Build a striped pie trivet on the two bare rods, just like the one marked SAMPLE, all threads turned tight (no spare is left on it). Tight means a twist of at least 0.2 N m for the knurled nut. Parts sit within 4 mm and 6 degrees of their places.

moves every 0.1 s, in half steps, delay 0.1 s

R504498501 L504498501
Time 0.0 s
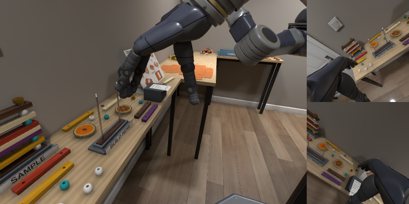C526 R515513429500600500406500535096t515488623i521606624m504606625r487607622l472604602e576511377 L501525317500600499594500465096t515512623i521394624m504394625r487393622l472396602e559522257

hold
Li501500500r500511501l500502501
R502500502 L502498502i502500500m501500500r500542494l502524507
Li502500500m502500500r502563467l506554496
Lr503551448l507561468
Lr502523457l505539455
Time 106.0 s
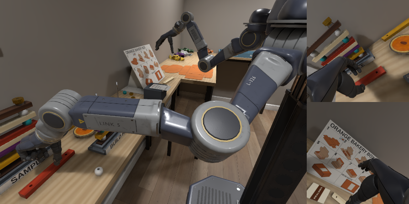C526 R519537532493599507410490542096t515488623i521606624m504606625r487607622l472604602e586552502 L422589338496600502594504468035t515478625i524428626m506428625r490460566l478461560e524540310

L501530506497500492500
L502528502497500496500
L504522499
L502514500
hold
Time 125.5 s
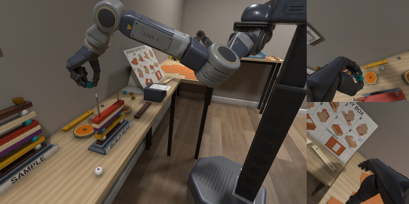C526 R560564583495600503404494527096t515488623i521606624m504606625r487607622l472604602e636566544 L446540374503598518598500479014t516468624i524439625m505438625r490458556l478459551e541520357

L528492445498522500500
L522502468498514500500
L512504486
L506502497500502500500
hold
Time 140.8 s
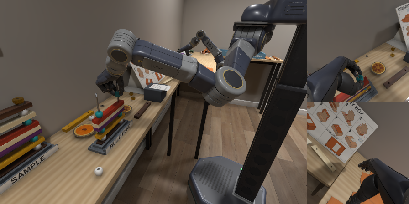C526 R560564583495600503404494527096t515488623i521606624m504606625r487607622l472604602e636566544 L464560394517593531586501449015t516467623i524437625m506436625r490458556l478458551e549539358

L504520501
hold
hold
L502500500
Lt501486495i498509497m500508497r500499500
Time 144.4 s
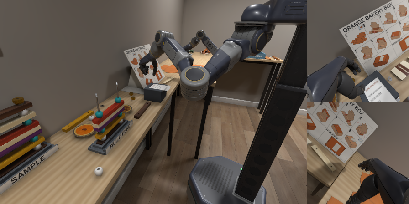C526 R560564583495600503404494527096t515488623i521606624m504606625r487607622l472604602e636566544 L497562477512597521585501448036t515479624i523427625m506428625r491460566l479461560e530541383

L547526594491500505500e459488587
L547526596493500505500e466490596
L547526596493502505500e475494603
L547528594491502505500e482492606
L547528594491500505500e490490611
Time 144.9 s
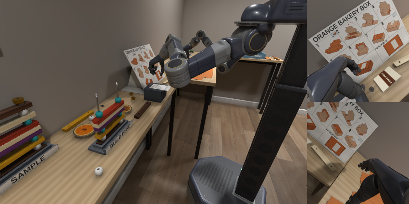C526 R560564584495600503404494527096t515488623i521606624m504606625r487607622l472604602e636566544 L509570503507599513585501447036t515479624i523427625m506428625r491460566l479461560e521539409

L547526594491500505500e499488611
L549528594491500505500e509490612
L549528594493500505500e519490610
L547528594493502505500e529488609
L547528594493502505500e541490607
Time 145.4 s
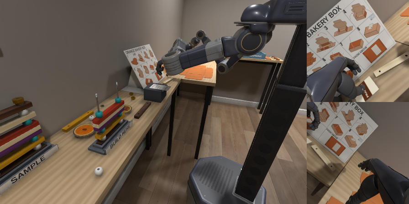C526 R560564584495600503404494527096t515488623i521606624m504606625r487607622l472604602e636566544 L521578529503600504585500447036t515479624i523427625m506428625r491460566l479461560e525535439

L546528592493500505500e550490606
L543524586e555490593
L538522577e554492577
L526516555
L517508532
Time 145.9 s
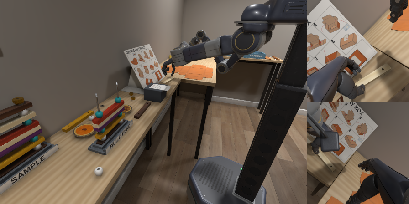C526 R561564584495600503404494527096t515488623i521606624m504606625r487607622l472604602e636566544 L532585553500600499585499447036t515479624i523427625m506428625r491460566l479461560e538533462

L508502511
L502500500
hold
hold
hold
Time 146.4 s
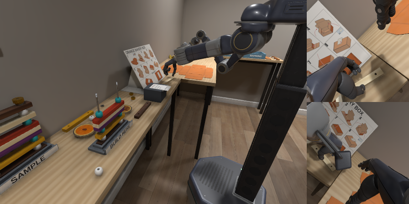C526 R561564584495600503404494527096t515488623i521606624m504606625r487607622l472604602e636566544 L534586556500600500585500447036t515479624i523427625m506428625r491460566l479461560e540533463

hold
L499498496
L499498494
L499498494
hold
hold
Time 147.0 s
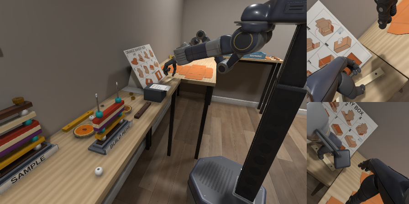C526 R561564584495600503404494527096t515488623i521606624m504606625r487607622l472604602e636566544 L534586555500600500585500447036t515479624i523427625m506428625r491460566l479461560e539533463

L500514498
L500530498
L500540498
L500538498
L499530496
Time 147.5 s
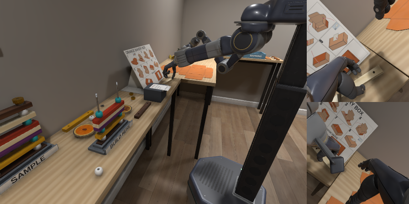C526 R561564584495600503404494527096t515488623i521606624m504606625r487607622l472604602e636566544 L533593556500600500585500447036t515479624i523427625m506428625r491460566l479461560e541536463

L499518496
L499508496
hold
hold
hold
L502498498t500493500i500508500m500508500
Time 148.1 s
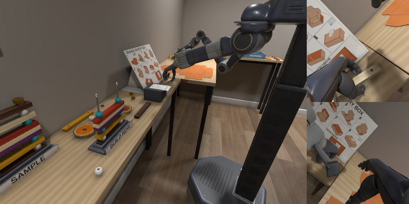C526 R561564584495600503404494527096t515488623i521606624m504606625r487607622l472604602e636566544 L533596555500600500585500447036t515479624i523427625m506428625r491460566l479461560e541538463

Lt500489500i500512500m500511500
Li500512500m500511500
Lt500492500i500506499m500504500
Lt500495499i500503499m500502499l500500499
Lt502480493i499508497m500508496r499500497l500500498
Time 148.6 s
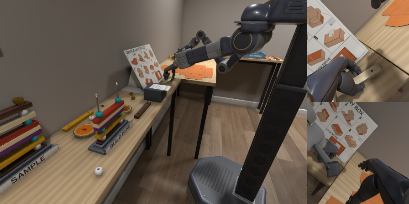C526 R561564584495600503404494527096t515488623i521606624m504606625r487607622l472604602e636566544 L533596556500600500585500447020t515472625i524437626m506436626r491460566l479461560e542538463

Lt504468486i497515494m500514493l500500497
Lt504467485i497517493m499516492r500500497l501500497
L499488496t504466485i497520493m499518492r500500497
L499470494r500500497l501499497
L496444486r500500497e479476493
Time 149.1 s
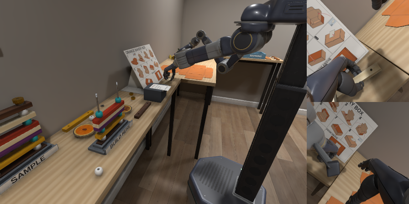C526 R561564584495600503404494527096t515488623i521606624m504606625r487607622l472604602e636566544 L533594555500600500585500447018t515470624i524437626m506437625r490460561l479461556e541537463

L490422471r500500497l500500498e465468481
L478416451r500499497l500500498e456472462
L469428430e451484445
L463444415e449492429
L460458407r500499498l500499499e451496418
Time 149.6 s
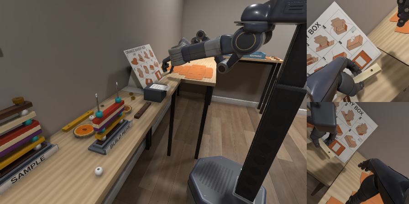C526 R561565584495600503404494527096t515488623i521606624m504606625r487607622l472604602e636566544 L527575541500600500585500447018t515470624i524437626m507437625r490459558l479460553e528531450

L457466403
L457472403
L457474403498498500500r499499499l500499499e472502409
L457476401498496500500e478500410
L459476401500496500500e486500409
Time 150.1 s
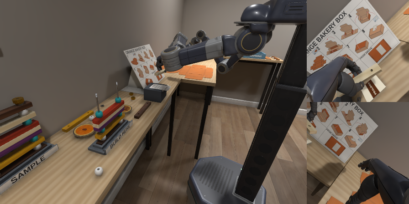C526 R561564584495600503404494527096t515488623i521606624m504606625r487607622l472604602e636566544 L515567515500600500585500448018t515470624i524437626m507437625r490458556l478459551e519532425

L459474403500496500500e492500410
L457472405e499498411
L457472405500496498500e505500412
L459472405500496498500e509496414
L459470405498496500500e514494417
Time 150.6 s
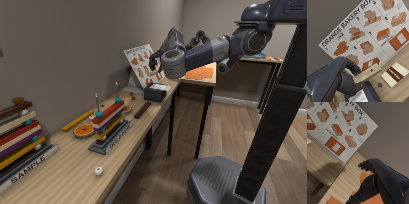C526 R560564584495600503404494527096t515488623i521606624m504606625r487607622l472604602e636566544 L503560489500600501587500451018t515470624i524437626m507437625r490458556l478459551e520532400

L459468405498496500500e519494422
L459468405500496500500e525494423
L459466405500496500500e527494427
L459464405500496500500e530492431
L460466407500496500500e531492439
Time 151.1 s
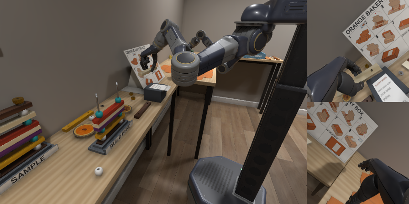C526 R560564583495600503404494527096t515488623i521606624m504606625r487607622l472604602e636566544 L491552463500600500589500454018t515470624i524437626m507437625r490458556l478459551e527530378

L460464407500496500500e532492445
L462464407498496500500e531490451
L462466407498496500500e531490453
L461468405500496500500e530490459
L461468405500496500500e529490463
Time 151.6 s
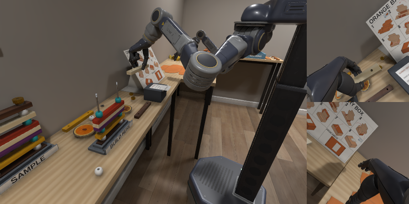C526 R560564583495600503404494527096t515488623i521606624m504606625r487607622l472604602e636566544 L480543438500600500591500458018t515470624i524437626m507437625r490458556l478459551e536528364

L461470405500496502500e528492469
L461472405500496502500e524492474
L463476402498496500500e523492476
L463480402498496500500e517488481
L463482402500496500500e516488483
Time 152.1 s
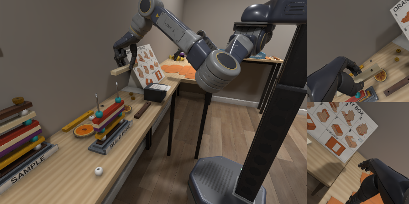C526 R560564583495600503404494527096t515488623i521606624m504606625r487607622l472604602e636566544 L469536411500600500592500461018t515470624i524437626m507437625r490458556l478459551e543526357

L463484402500496500500e510488488
L466488406500496500500e509488491
L468490412498496502500e505488493
L475490429e501486496
L485492452500498500500e500488498
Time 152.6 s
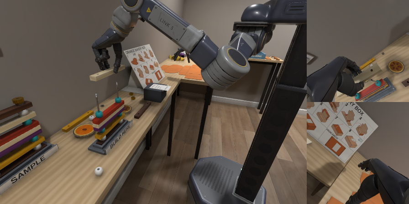C526 R560564583495600503404494527096t515488623i521606624m504606625r487607622l472604602e636566544 L459533387500600500593500463018t515470624i524437626m507437625r490458556l478459551e545522354

L492494475500498500500
hold
L502496500
hold
L504498499t505466484r500499500
hold
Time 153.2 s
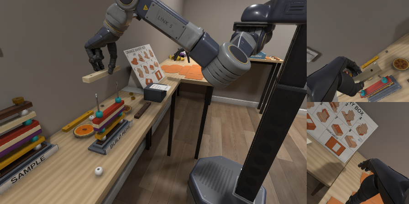C526 R560564583495600503404494527096t515488623i521606624m504606625r487607622l472604602e636566544 L458533384500600500593500464018t515470624i524437626m507437625r490458556l478459551e545521354

L504498501
L507498503
L507498503
hold
hold
Lt504466485i497520492l502502503
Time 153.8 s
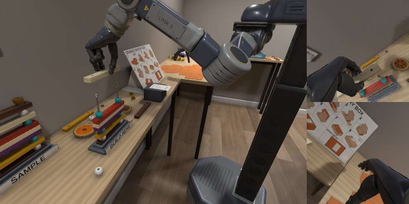C526 R560564583495600503404494527096t515488623i521606624m504606625r487607622l472604602e636566544 L458533384500600500593500464017t516470624i524437626m507437625r490457556l478459551e545521354

hold
Ll502502502
Ll501502502
hold
Lm498518491
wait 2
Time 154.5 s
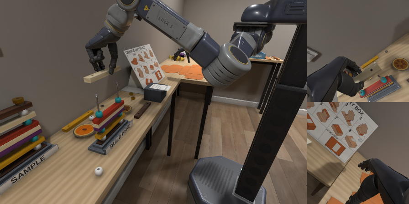C526 R560564583495600503404494527096t515488623i521606624m504606625r487607622l472604602e636566544 L458533384500600500593500464017t516470624i524437626m504437625r490457556l479462554e545521354

hold
L506508501500502500500
L508522501
L508532499500504500500
L506534499
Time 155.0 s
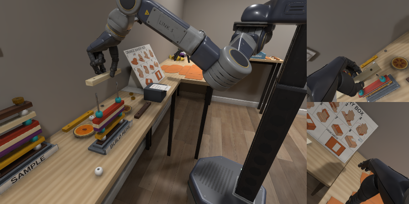C526 R560564583495600503404494527096t515488623i521606624m504606625r487607622l472604602e636566544 L459537384500600500593500463017t516470624i524437626m504438625r490457556l479462554e547525354

L504528499500502500500
L504520501
L504514501
L504512501
L504512499
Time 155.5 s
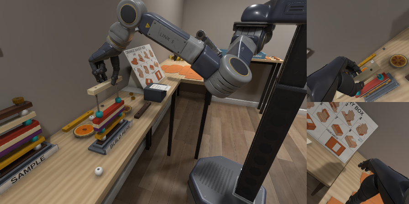C526 R560564583495600503404494527096t515488623i521606624m504606625r487607622l472604602e636566544 L459544384500600500592500462017t516470624i524437626m504438625r490457556l479462554e548529354

L504510499
L502504500
L502500500
hold
hold
L504514499
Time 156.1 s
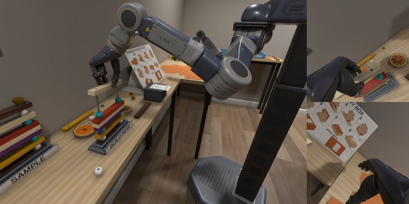C526 R560564583495600503404494527096t515488623i521606624m504606625r487607622l472604602e636566544 L459545384500600500592499462017t516470624i524437626m504438625r490457556l479462554e548530354

L504528499e508512499
L504544499
L502566500
L500576500
L498556500t503477488i498512495l499500500
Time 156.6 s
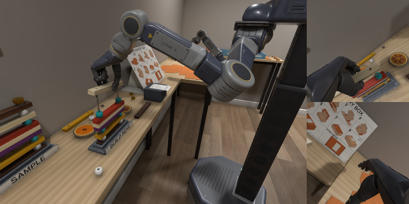C526 R561564584494600503404494527096t515488623i521606624m504606625r487607622l472604602e636566544 L459552384498600499592501461000t517459621i523446623m504451618r490456557l479462555e550535355

L508560497t503477488i498510495
L506564497
L504564497l501500500
Li499510496
Lr500501499
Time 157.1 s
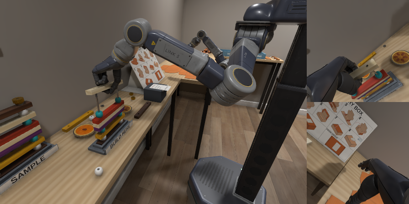C526 R562564584494600503404493527096t515488623i521606624m504606625r487607622l472604602e635566544 L459553384493600497592505461000t517458620i522447622m505452618r490456557l478462555e552536355

hold
Lt502483492i499508497m500502499
L504556499507498483500t501494498i499503499m500501500r500501500
L504548499t500501500i500499500m500499500r500500501
L502536500t500502500i500498500m500498500r500499500
L502524500t500502500i500497500m500496500r500499500e494492501
L504512497t500502500i500496500m500495501
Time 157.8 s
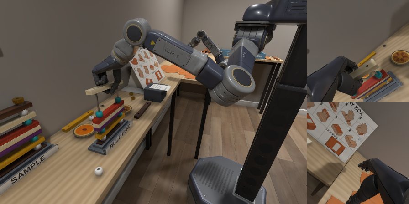C526 R561564584494600503404494527096t515488623i521606624m504606625r487607622l472604602e635566544 L459553384495600497592503461000t517461621i523445623m504451618r490455557l479462554e551535354

L504500497t499514502i500487502m500484505r500501502l500500501
L504492497t499519503i501486502m501482506r500503505l500500502
L502486498t499517503i501488502m501484505r500504510l500499504
Lt499507502m501491503r500503507
Li500497501r500500502
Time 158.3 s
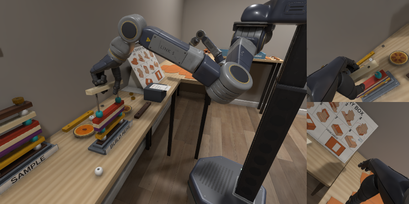C526 R560564583495600504404494527096t515488623i521606624m504606625r487607622l472604602e636566544 L458551384500600499592500462035t516480624i524429625m505430624r490459564l478462557e550533354

L504496501m501498500r500500501l501499501
hold
Lr500501501l500500501
Ll500500501
Lm500499501
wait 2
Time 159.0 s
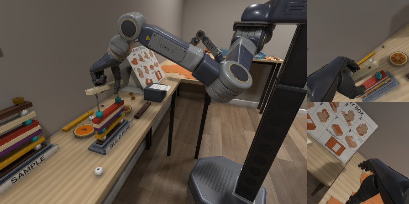C526 R560564583495600503404494527096t515488623i521606624m504606625r487607622l472604602e636566544 L459550384500600500592500462038t515480625i524427626m506426626r490460566l479461560e550533354

L502494500496500503500
L502488500492500503500
L502484500490502503500
L500484500490502503500
L500484500493500505500
L500486500493500505500
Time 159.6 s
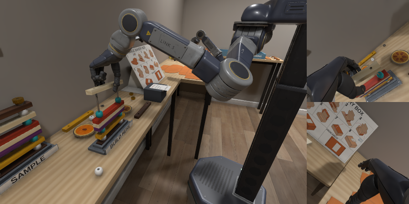C526 R560564583495600503404494527096t515488623i521606624m504606625r487607622l472604602e636566544 L458547383497600493592500461038t515480625i524427626m506426626r490460566l479461560e549530354

hold
hold
hold
Lt500491500i500509500m500509500
L504498499t500487500i500513500m500513500
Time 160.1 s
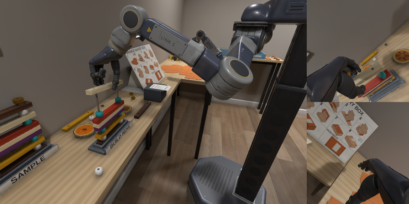C526 R560564583495600503404494527096t515488623i521606624m504606625r487607622l472604602e636566544 L458546383496599490592500461035t515478625i524429626m506428626r490460566l479461560e549530354

Lt500488500i500512500m500513500
Lt500495500m500506500
Lt501487496i499506498m500505497r500500499l500500499
Lt503473489i498512495m499511493r500500497l501500497
L502498500502500500500t504467485i497515493m499514492
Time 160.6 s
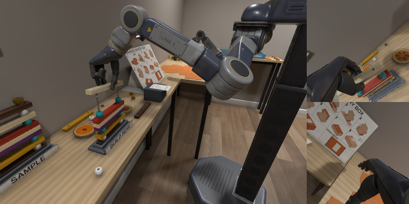C526 R560564583495600503404494527096t515488623i521606624m504606625r487607622l472604602e636566544 L458546383496599490592500461019t515471625i524437626m507437626r490460565l479461559e549530354

L504496499504500497500t504467485i497517493m499515492r500500497l501499497
L504492499504498497500t504466485m499516492r500500497l501500497
L504492499504496499500i498518493r500500497l500500498
L504492499r500500497l500500498
L506492499502496500500
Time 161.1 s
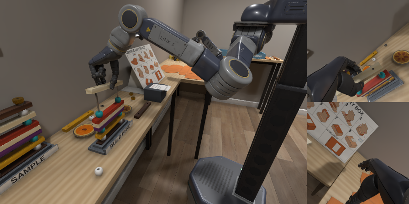C526 R560564583495600503404494527096t515488623i521606624m504606625r487607622l472604602e636566544 L458546383498600493593500462018t515470624i525438625m506437625r490460560l479461554e549530354

L506492501500496500500r500499497l500499498
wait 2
Lm499516493r500499498l500499499
hold
Ll502502502
hold
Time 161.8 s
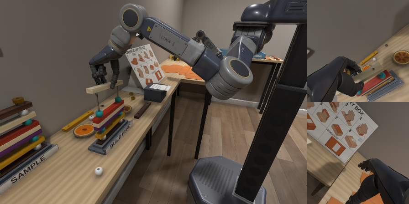C526 R560564583495600503404494527096t515488623i521606624m504606625r487607622l472604602e636566544 L458546383498600493593500464018t515470624i525438625m506437625r490458557l479460553e549530354

hold
Ll501501501
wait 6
L506496499503498504500
L508496499505496509500
L508496499506496511500
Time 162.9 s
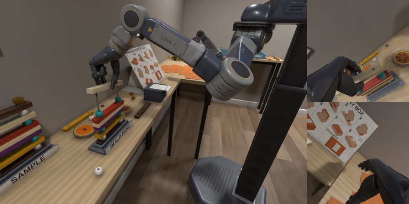C526 R560564583495600503404494527096t515488623i521606624m504606625r487607622l472604602e636566544 L458546383495600495594503465018t515470624i525438625m506437625r491458557l480462554e550531353

L508496499503496510500
hold
hold
hold
L504498499504500499500
L504500499506500499500e502498498
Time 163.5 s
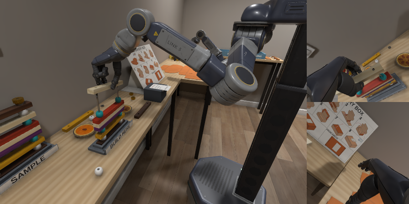C526 R560564583495600503404494527096t515488623i521606624m504606625r487607622l472604602e636566544 L459546383491600496594507467018t515470624i525438625m506437625r491458557l480462554e553534353

L504502497508500499500
L502504498510500499500
L502504498510500499500
L500504500510502499500
L502506500508502499500
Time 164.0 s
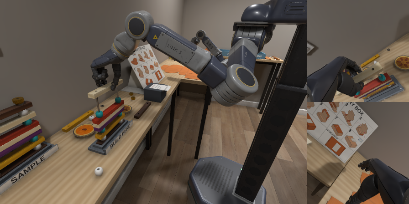C526 R560564583495600503404494527096t515488623i521606624m504606625r487607622l472604602e636566544 L459547382492600505594509467018t515470624i525438625m506437625r491458557l480462554e553535353

L502506500
L504504499
hold
hold
hold
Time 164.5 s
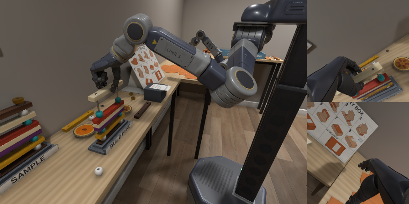C526 R560564583495600503404494527096t515488623i521606624m504606625r487607622l472604602e636566544 L459549382493599507594509467018t515470624i525438625m506437625r491458557l480462554e553536353

hold
L502500500
L502504502498500500500
L502506502496500499500
L502508502
L504508501498498500500
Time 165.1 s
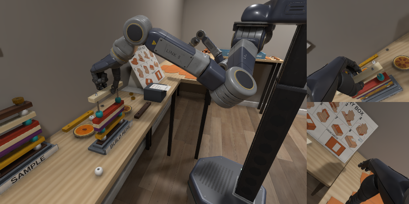C526 R560564583495600503404494527096t515488623i521606624m504606625r487607622l472604602e636566544 L458550382494600506594508467018t515470624i525438625m506437625r491458557l480462554e553536354

L504510501498498500500
L504508499498500500500
L502510500
L502510500
L504510501
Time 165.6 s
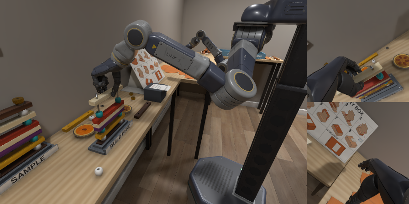C526 R560564583495600503404494527096t515488623i521606624m504606625r487607622l472604602e636566544 L458554382493600504594508467018t515470624i525438625m506437625r491458557l480462554e554538354

L504508501
L502508500
L502508500
L504510499
L504510501
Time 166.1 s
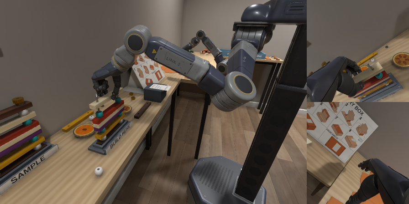C526 R560564583495600503404494527096t515488623i521606624m504606625r487607622l472604602e636566544 L458557382493600504594508467018t515470624i525438625m506437625r491458557l480462554e555540355

L502508502
L502508502
L504508499
L504508499
L502508500e502498498
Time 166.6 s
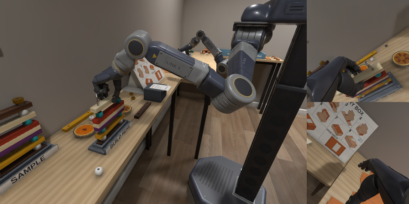C526 R560564583495600503404494527096t515488623i521606624m504606625r487607622l472604602e636566544 L459560382493600504594508467018t515470624i525438625m506437625r491458557l480462554e555542355

L502508502
L504506499
hold
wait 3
L502498502t504471488i497515494m499514494l500500501
Lt501487496i499506498m500506498l499500500
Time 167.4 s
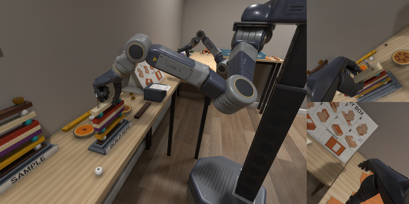C526 R560564583495600503404494527096t515488623i521606624m504606625r487607622l472604602e636566544 L459562382493600504594508467018t515470624i525438625m506437625r491458557l480462554e556542355

Lt500501500i500499500m500499500l501500500
Lt500502500i500498500m500498500l501500500
Lt500502500i500497500m500497500l501500500
Lt500503500i500496500m500496500
Lt500507500i500492500m500492500r500501504l500500502
